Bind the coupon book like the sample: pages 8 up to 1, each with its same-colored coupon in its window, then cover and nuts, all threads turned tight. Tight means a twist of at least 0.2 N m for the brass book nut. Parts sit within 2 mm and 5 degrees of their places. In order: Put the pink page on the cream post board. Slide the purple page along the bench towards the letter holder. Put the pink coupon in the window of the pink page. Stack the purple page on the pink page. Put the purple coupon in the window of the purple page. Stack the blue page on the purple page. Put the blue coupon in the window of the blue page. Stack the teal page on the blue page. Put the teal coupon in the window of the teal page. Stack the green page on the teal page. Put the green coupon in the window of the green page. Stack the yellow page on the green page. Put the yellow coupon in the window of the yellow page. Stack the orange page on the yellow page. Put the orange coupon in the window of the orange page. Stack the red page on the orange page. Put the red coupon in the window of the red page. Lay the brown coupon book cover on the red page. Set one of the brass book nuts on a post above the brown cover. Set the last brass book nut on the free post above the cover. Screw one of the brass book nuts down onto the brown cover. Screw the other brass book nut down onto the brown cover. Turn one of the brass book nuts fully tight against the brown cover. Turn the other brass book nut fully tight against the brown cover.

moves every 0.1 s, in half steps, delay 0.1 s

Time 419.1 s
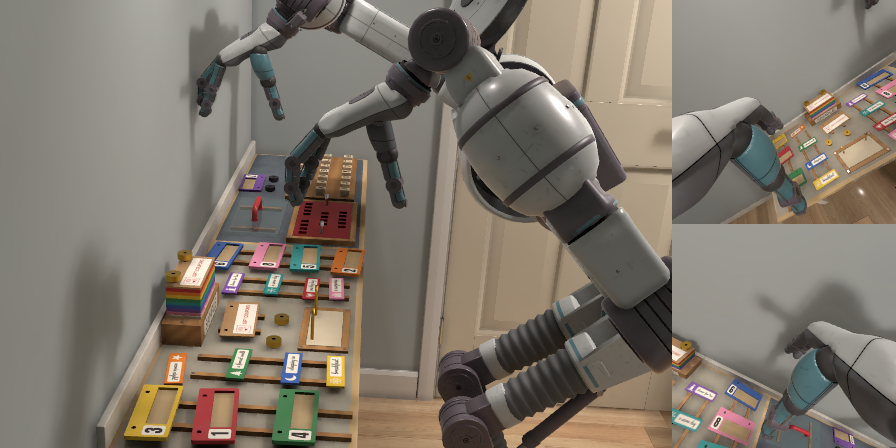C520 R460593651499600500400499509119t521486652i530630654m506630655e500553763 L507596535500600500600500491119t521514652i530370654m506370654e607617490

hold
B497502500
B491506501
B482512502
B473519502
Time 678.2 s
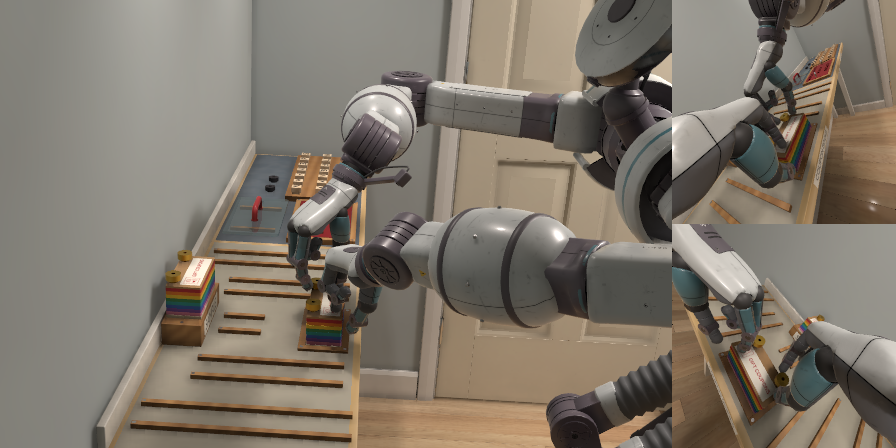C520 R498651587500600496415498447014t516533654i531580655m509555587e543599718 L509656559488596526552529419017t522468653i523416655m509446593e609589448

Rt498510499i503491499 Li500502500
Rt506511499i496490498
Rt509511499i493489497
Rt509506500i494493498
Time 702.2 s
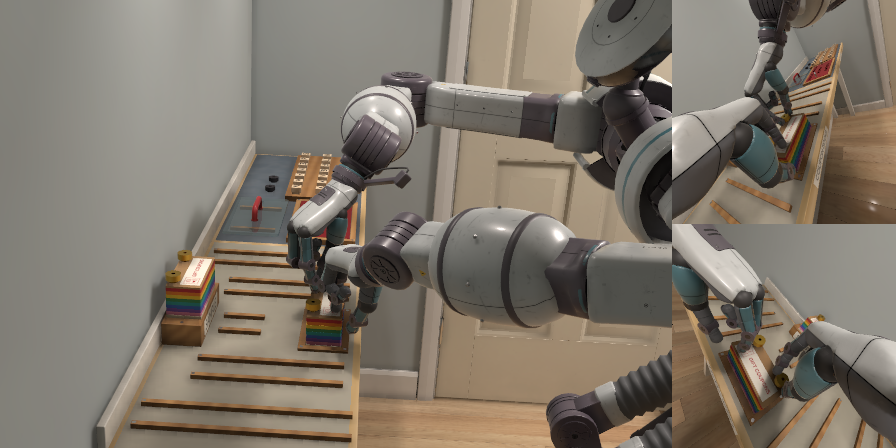C520 R498651587500600496415498447000t509543654i537570655m509555587e543600718 L509656559488596526552529419017t522468653i523416655m509446593e609589448

Rt513507498i493494497
R500500500t514508497i493493497
Rt514508497i493492497
Rt515510497
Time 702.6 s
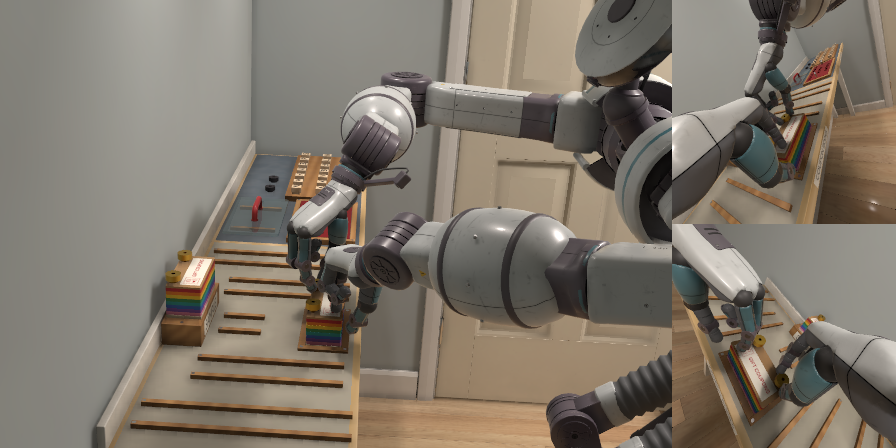C520 R498651587500600496415498447005t512539653i530574655m509555587e543600718 L509656559488596526552529419016t522468653i523417655m509446593e609589448

Ri497491497 Li500500499
Rt512498501i498503500
Rt511495501i498506500
Rt508495501
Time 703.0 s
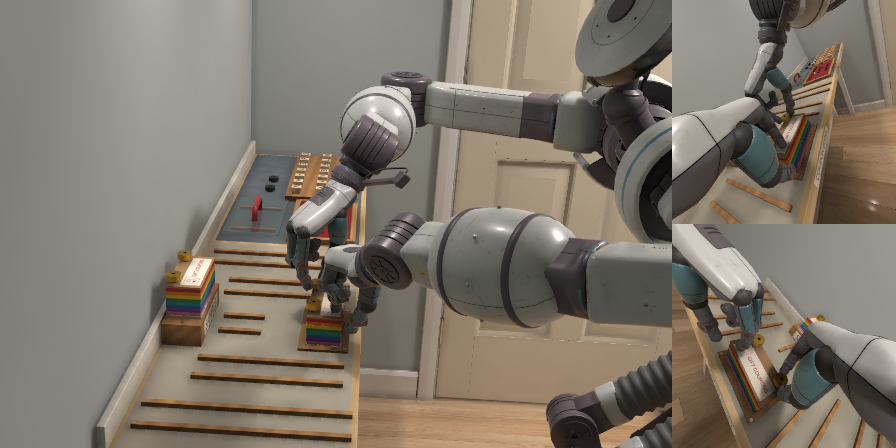C520 R498651588500600496415498447009t516536653i524577655m509555587e544599718 L508656559488596526552529419016t522468653i523417654m509446593e609589448

Rt500498500i506503500
Rt490504500i513498500 Li500500501
Rt483508500i517493500
Rt486510500i512491500
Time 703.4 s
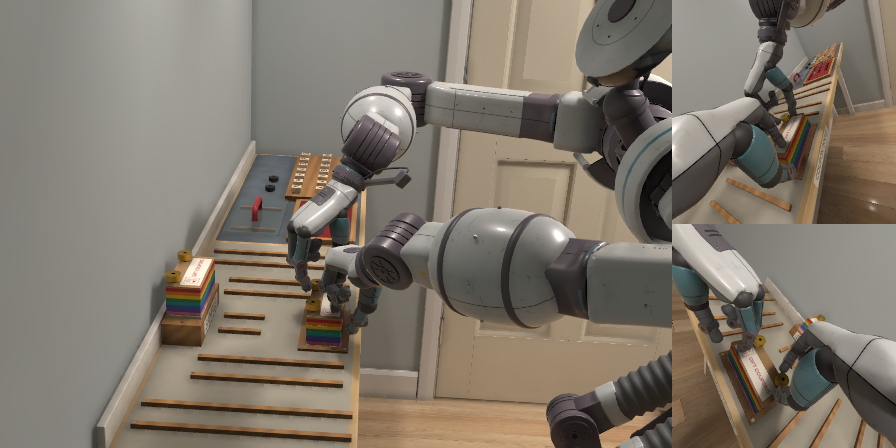C520 R498651587500600496415498447013t515534653i532580655m509555587e543599718 L509656559488596526552528419017t522468653i523416654m509446593e609589448

Rt495510499i504491499
Rt505511499i497489498
Rt509511499i494489497
Rt510506500i495493498
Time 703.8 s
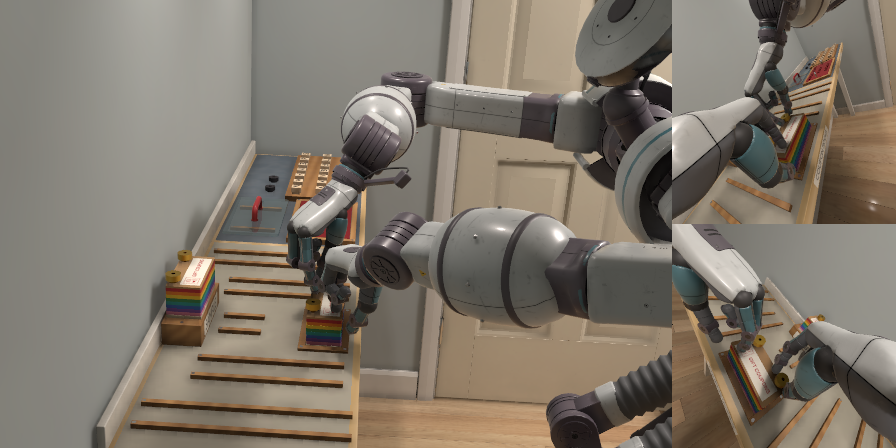C520 R498651587500600496415498447000t507544653i539569654m509555587e543600718 L509656559488596526552529419017t522468653i523416655m509446593e609589448

Ri495494498 Li499500500
Rt510505499i494494497
Rt512505498i494494497
Rt513505498i493494497
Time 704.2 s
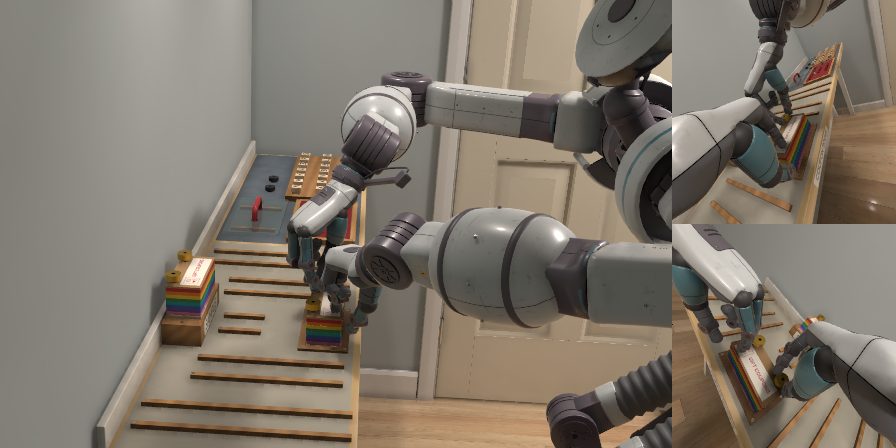C520 R498651587500600496415498447000t509543653i536571655m509555587e543600718 L509656559488596526552529419017t522468653i523416655m509446593e609589448

Rt514506498i493494497
Rt514508498i493493497
Rt514509498i494492497
Rt513510497
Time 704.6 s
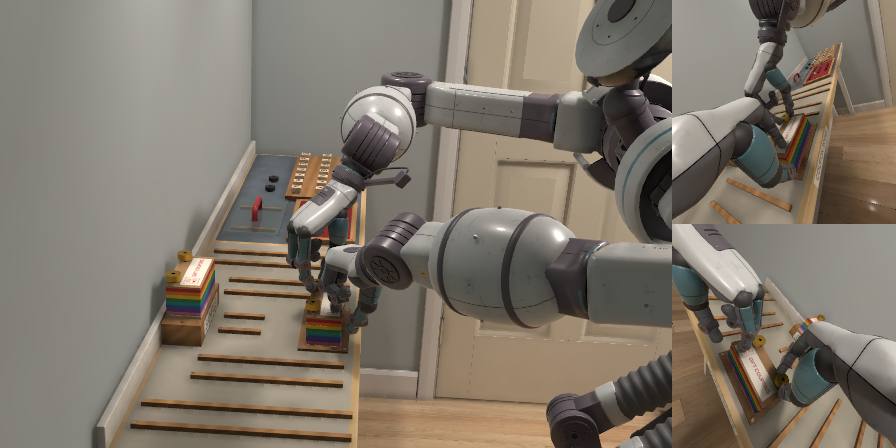C520 R498651587500600496415498447007t516538653i527576655m509555587e543599718 L509656559488596526552529419017t522468653i523416655m509446593e609589448

Rt507499500i497501500
Rt505496500i499504500
Rt502495500i499505500
Rt497497500i503503500
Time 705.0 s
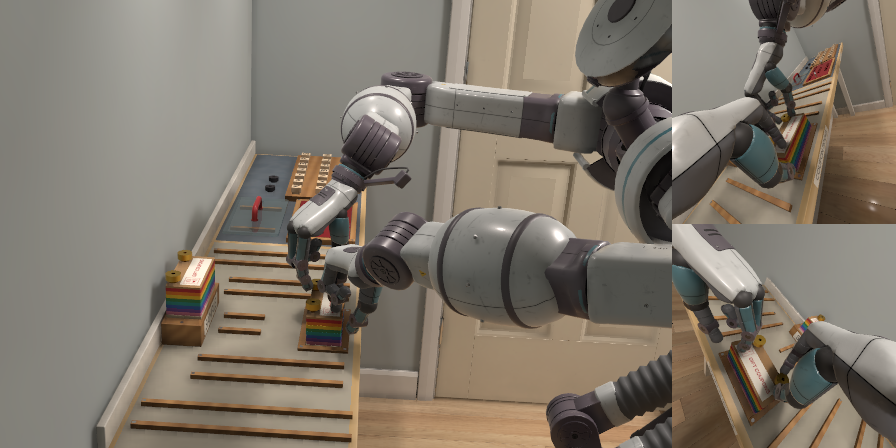C520 R498651587500600496415498447010t523536654i523578655m509555587e543600718 L509656559488596526552529419017t522468653i523416655m509446593e609589448

Rt488500500i510499500
Rt483506500i516494500
Rt483509500i515492500
Rt492510499i508491499
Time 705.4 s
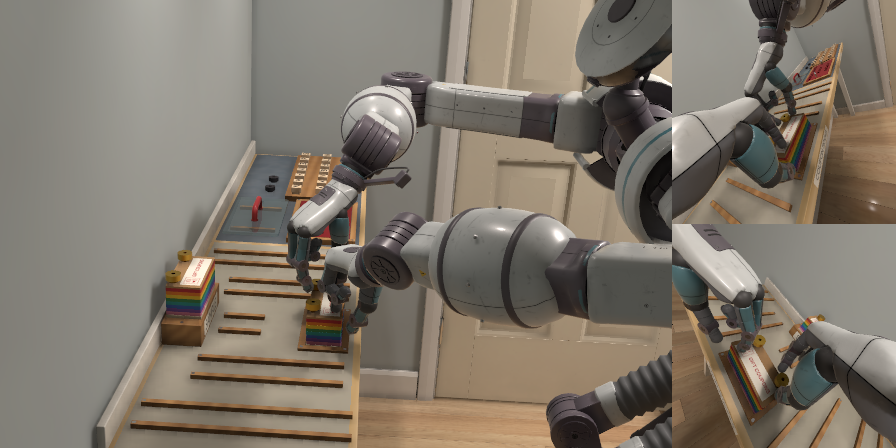C520 R498651587500600496415498447010t511536654i536578655m509555587e543599718 L509656559488596526552529419017t522468653i523416655m509446593e609589448

Rt501510499i499490498
Rt508511499i494489497
Rt510507500i494492498
hold
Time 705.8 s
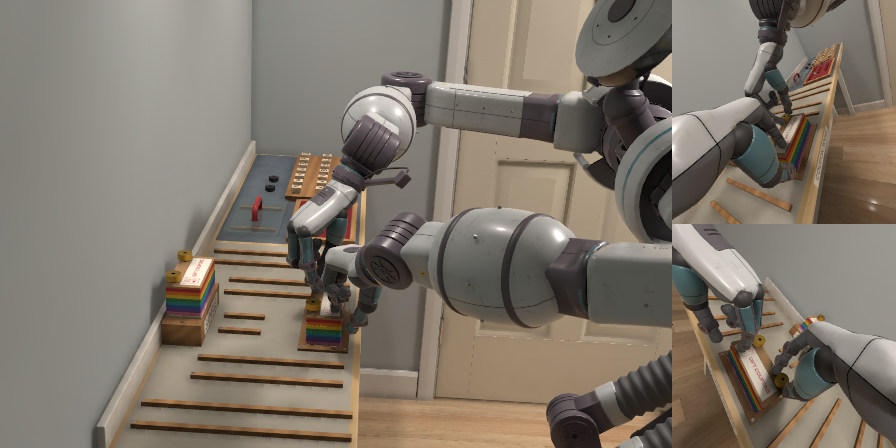C520 R498651587500600496415498447000t507544653i538569654m509555587e543600718 L509656559488596526552529419017t522468653i523416655m509446593e609589448

Rt510505499i495494498
Rt511505498i495494497
Rt512505498i493495497
Rt514506498i493494497
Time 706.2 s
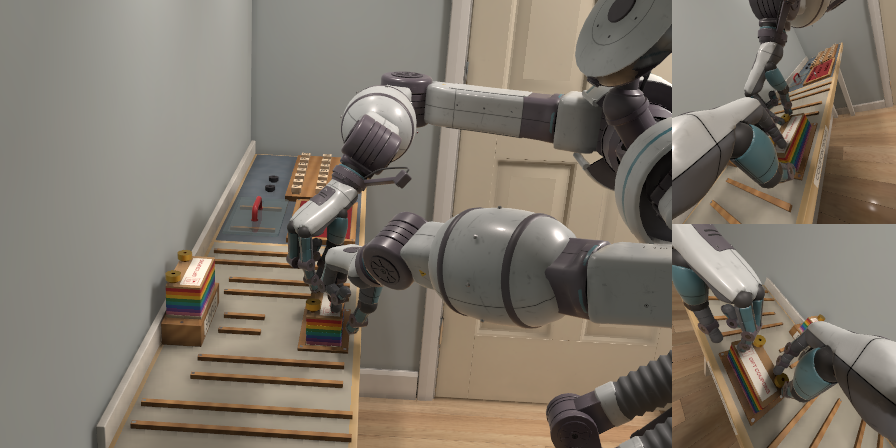C520 R498651587500600496415498447001t509542653i535571655m509555587e543600718 L509656559488596526552529419017t522468653i523416655m509446593e609589448

Rt514507498i492494497
Rt515508498i494492497
Rt514509497i496491497
Rt509499500i497501500
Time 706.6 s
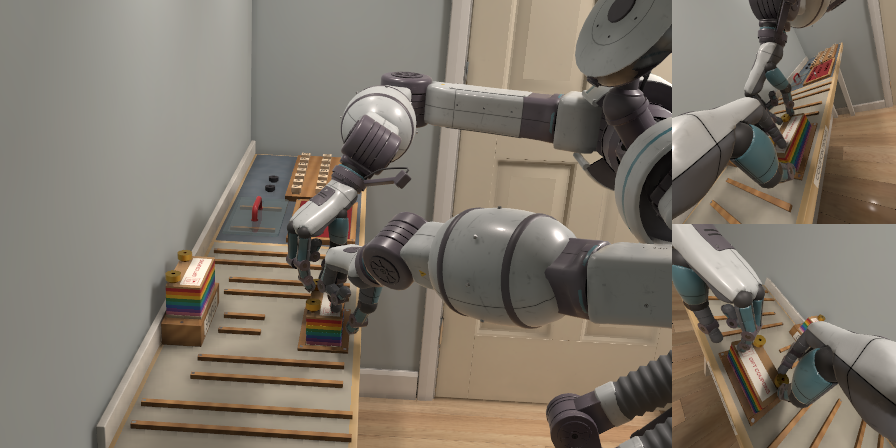C520 R498651587500600496415498447007t517538653i526576655m509555587e543600718 L509656559488596526552529419017t522468653i523416655m509446593e609589448

Rt506497500i498503500
Rt503495500i498505500
Rt499496500i501503500 Li500500501
Rt491499500i507501500
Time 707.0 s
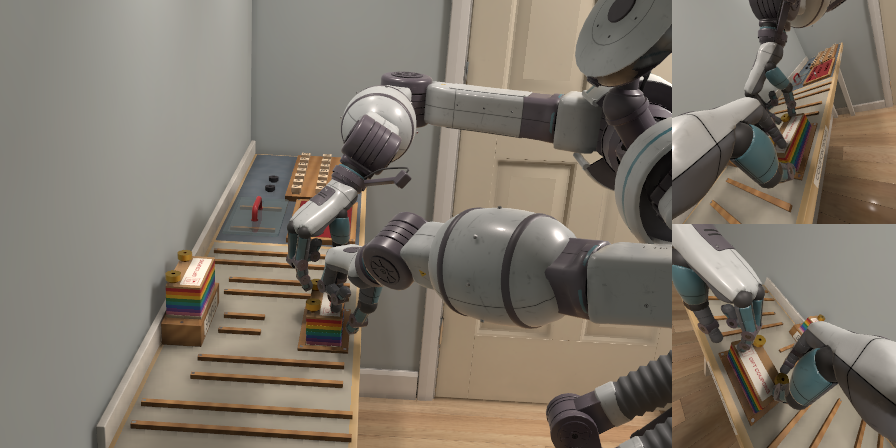C520 R498651587500600496415498447013t524534653i523580655m509555587e543600718 L509656559488596526552529419017t522468653i523416655m509446593e609589448

Rt484504500i514496500
Rt482509500i516493500
Rt488509500i511492499
Rt498510500i503491499
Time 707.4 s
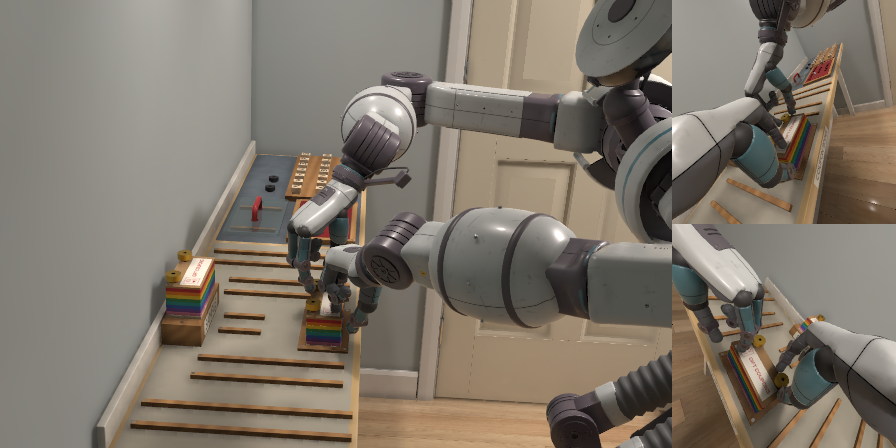C520 R498651587500600496415498447010t510536654i536578655m509555587e543599718 L509655559488596526552529419016t522468653i523417655m509446593e609589448

Rt506511499i496489498 Li500499499
Rt509511498i493489497
Rt510506499i495493498
Ri495494498
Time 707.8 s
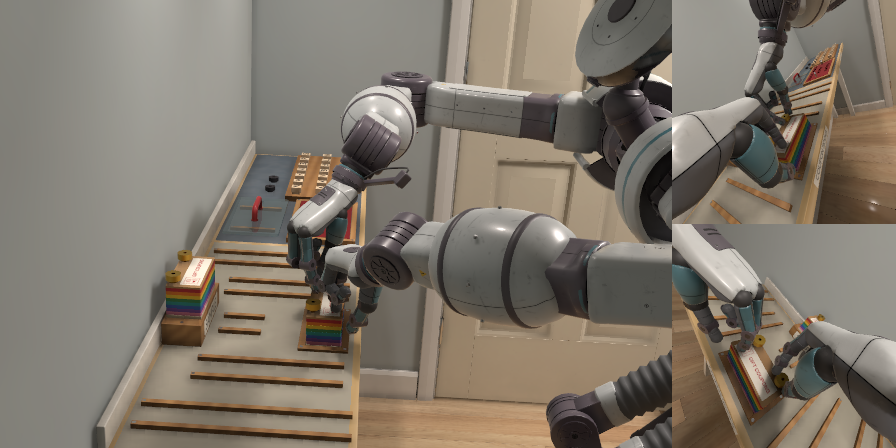C520 R498651587500600496415498447000t507545653i538569655m509555587e543600718 L509656559488596526552529419017t522468653i523416654m509446593e609589448

Rt510505499i495494497
Rt511505499i494495497
Rt513505499i494495497
Rt514506498i494494497
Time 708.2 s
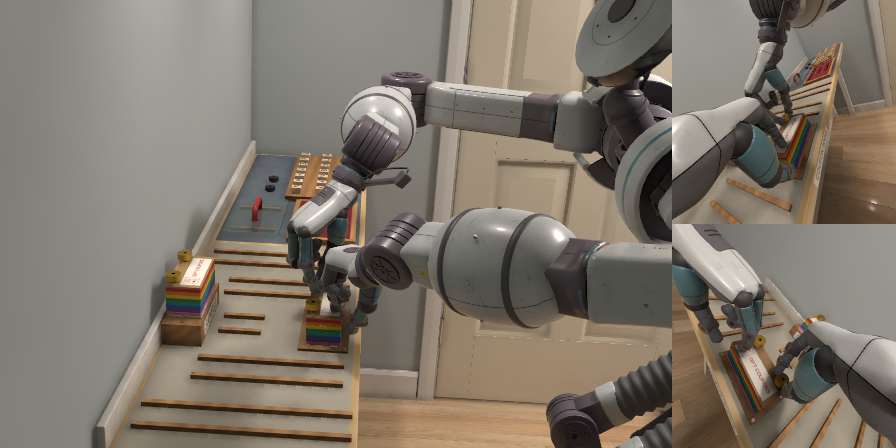C520 R498651587500600496415498447001t509542653i534572655m509555587e543600718 L509656559488596526552529419017t522468653i523416654m509446593e609589448

Rt514507498i494493497
Rt514508498i494492497
Rt514509498 Li500500501
Rt510497501i497502500
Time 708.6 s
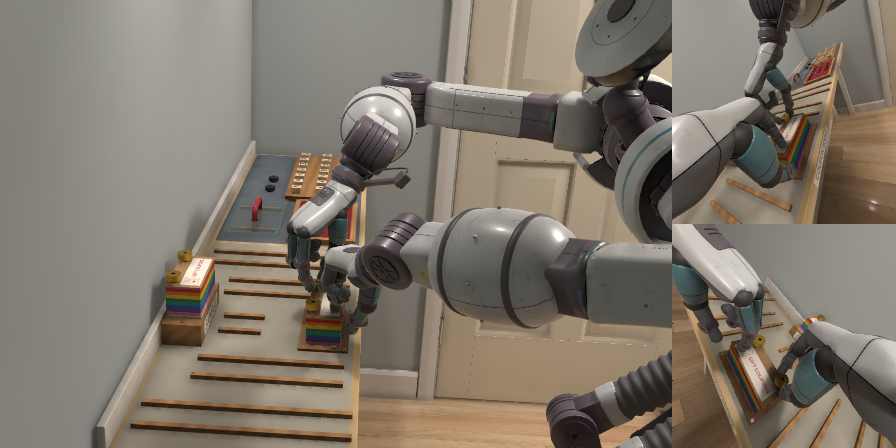C520 R498651587500600496415498447006t514539653i527576655m509555587e543599718 L509656559488596526552528419017t522468653i523416654m509446593e609589448

Rt506495500i499505500
R500502500t503495500i501505500
Rt495498500i505502500
Rt489502500i511498500
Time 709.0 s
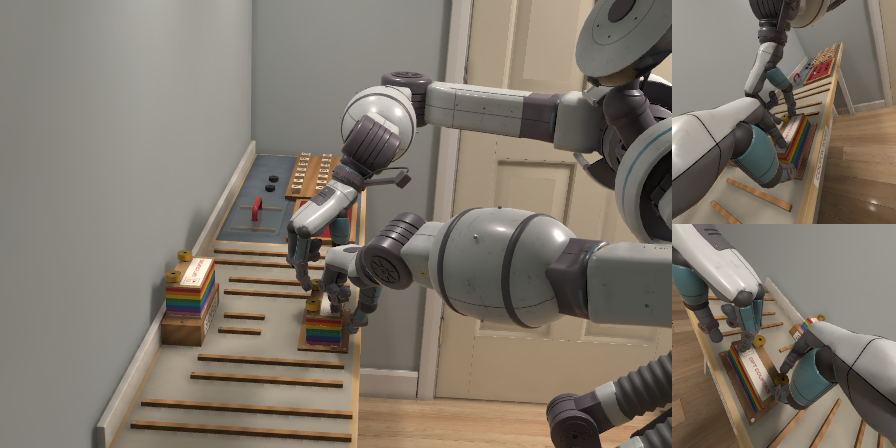C520 R498651587500600496415498447013t521534653i525580655m509555587e543600718 L509656559488596526552529419017t522468653i523416655m509446593e609589448

Rt484506500i514493500
Rt486508500i512492500
Rt494509500i505492499
Rt504510499i498490498
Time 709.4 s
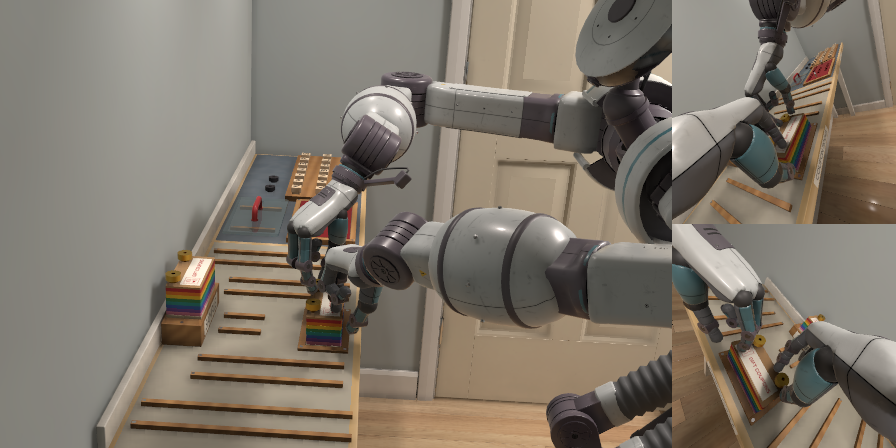C520 R498651587500600496415498447007t506538654i540575655m509555587e543600718 L509656559488596526552529419017t522468653i523416655m509446593e609589448

Rt509512499i494489497
Rt510507499i494492498
hold
Rt509505500i496494498
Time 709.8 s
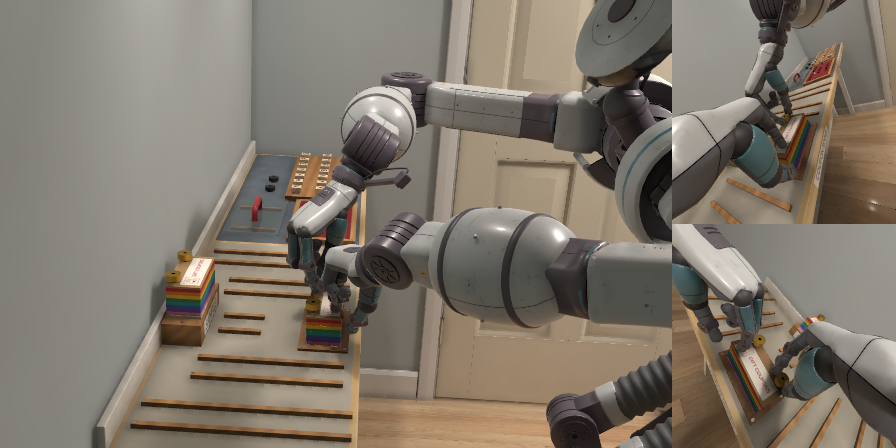C520 R498651587500600496415498447000t507545653i538569655m509555587e543600718 L509655559488596526552529419017t522468653i523416655m509446593e609589448

Rt510505499i496494497
Ri496494497
Rt511506499i496494497 Li500500499
Rt511506499i496494498
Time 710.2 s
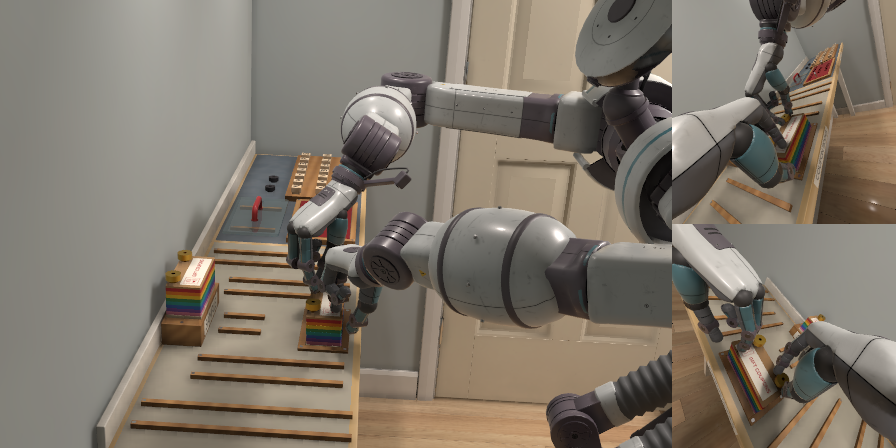C520 R498651587500600496415498447000t508543653i536571655m509555587e543600718 L509655559488596526552529419017t522468653i523416655m509446593e609589448

Ri496494498
Ri496493497
Rt503498500i498502500
Rt502496500i501504500
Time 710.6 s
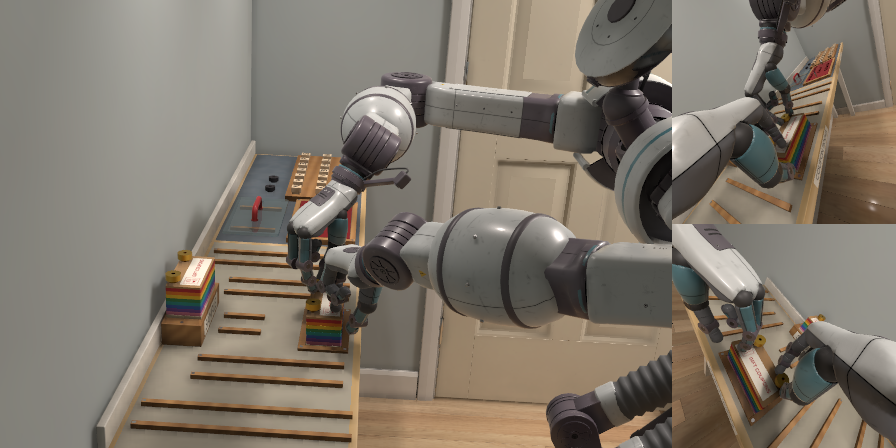C520 R498651587500600496415498447003t511541653i533573655m509555587e543600718 L509656559488596526552528419017t522468653i523416654m509446593e609589448

Rt501495500i502505500
Rt498498500i503503500 Li500501501
Rt495501500i504500500
Rt494504500i506496500
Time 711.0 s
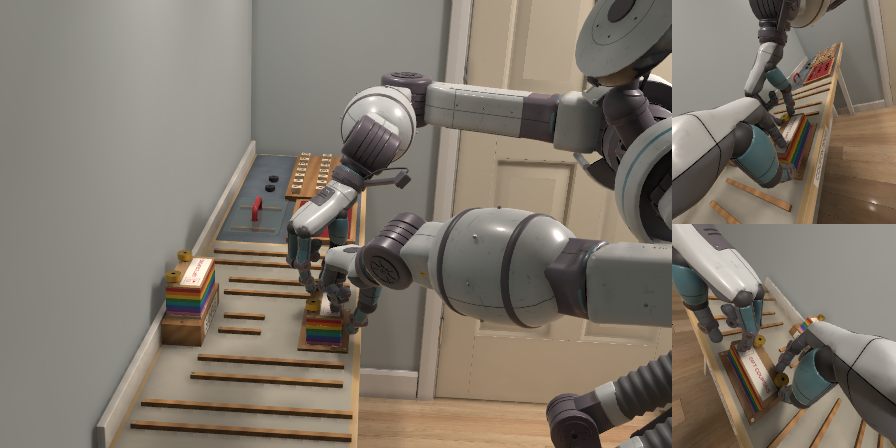C520 R498651587500600496415498447010t511536653i535578655m509555587e543600718 L509656559488596526552528419017t522468653i523416655m509446593e609589448

Rt494505500i506495500
Rt497506500i503494499
Rt503508500i498493499
Rt508510499i494490497
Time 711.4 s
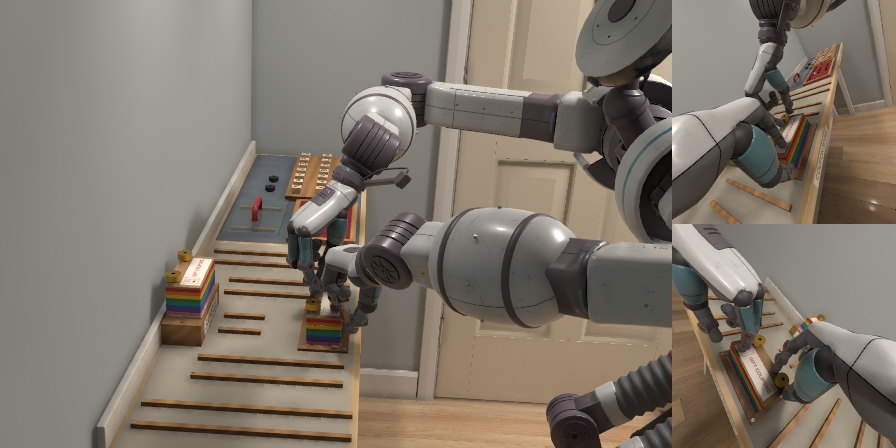C520 R498651587500600496415498447001t504542653i541572655m509555587e543600718 L509656559488596526552529419017t522468653i523416655m509446593e609589448

Rt509510499i493490497
Rt509506500i495493498
hold
Rt509506500i497493498 Li500501500
hold
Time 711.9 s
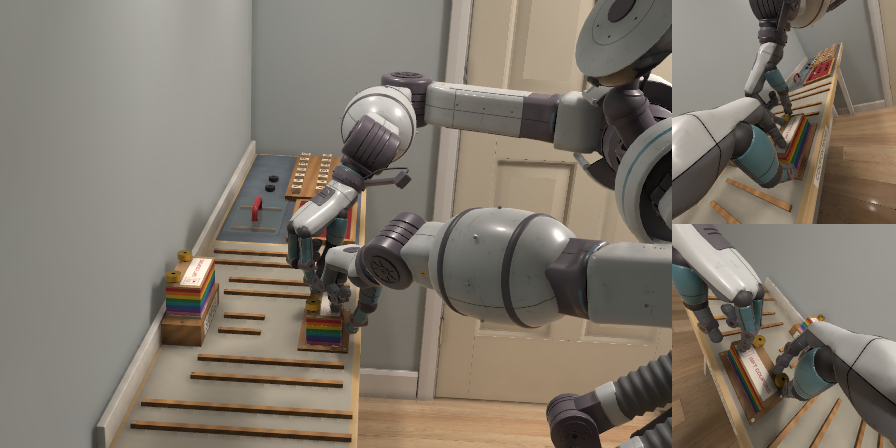C520 R498651587500600496415498447000t508544653i537571655m509555587e543600718 L509656559488596526552529419017t522468653i523416655m509446593e609589448

Rt509506499
Ri496493497
Rt509506499
Rt509506499
Li500501499
Rt505506499i498494498
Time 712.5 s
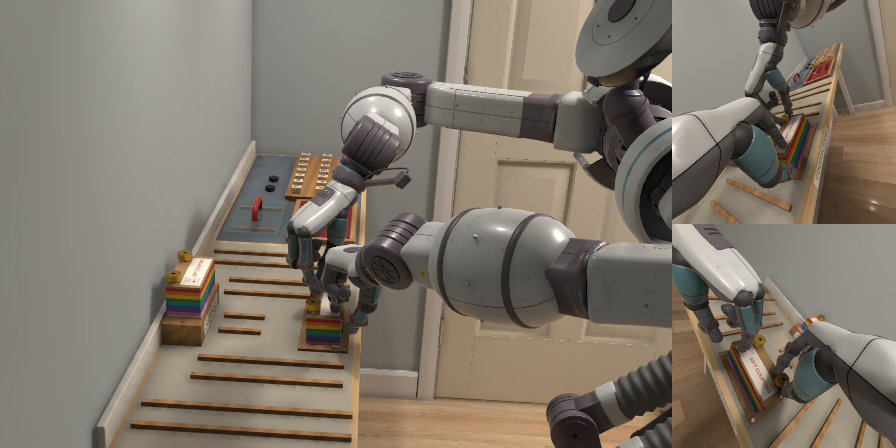C520 R498651587500600496415498447000t508543653i536571655m509555587e543600718 L509656559488596526552529419017t522468653i523416655m509446593e609589448

Rt501500500i501500499
Rt498496500i504504500 Li500502500
Rt500495500i502505500
Rt504493500i497506500
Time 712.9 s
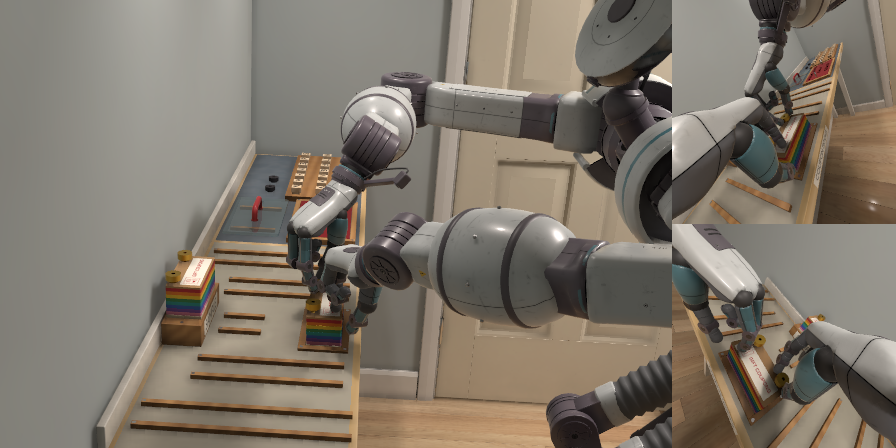C520 R498651587500600496415498447003t508541653i538574655m509555587e543600718 L509656559488596526552529419017t522468653i523416654m509446593e609589448

Rt510493500i490506500
Rt513494500i487505500
Rt499501500i501499500
Rt500502500i501500500m500499503
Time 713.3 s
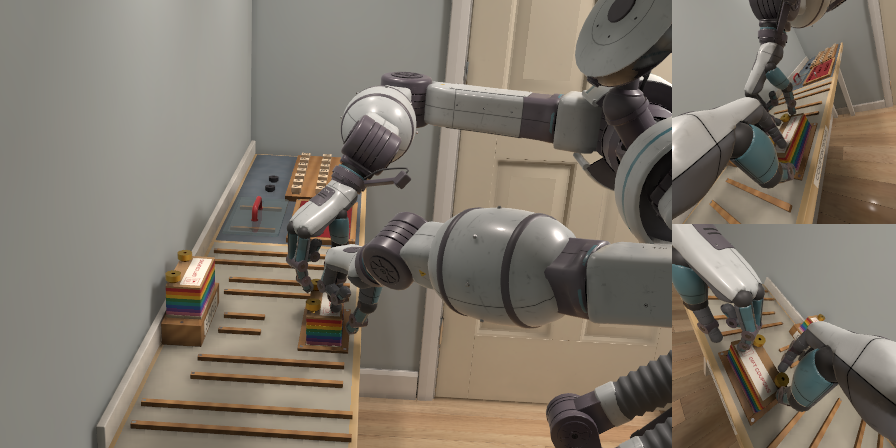C520 R498651588500600496415498447015t516533653i528581655m509555587e543600718 L509656559488596526552529419017t522468653i523416655m509446593e609589448

Rt504501500i496502500m500499506
Rt507499500
Rt507499500
Rt508500500i497501500
